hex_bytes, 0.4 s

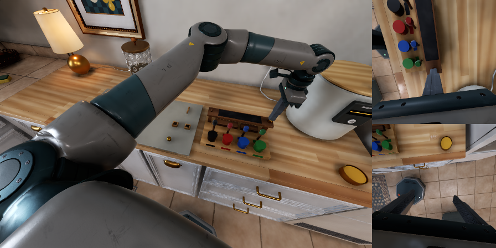R 523 277 -16, 0 100 0, 87 0 -50, 128. L 388 450 416, 0 100 0, 26 0 97, 0. Base. Head 30 50. Camera 1503, 0 77 64, 100 0 0

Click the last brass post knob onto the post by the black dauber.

800800800800800800000A0174E708800800800AD0800800800800800
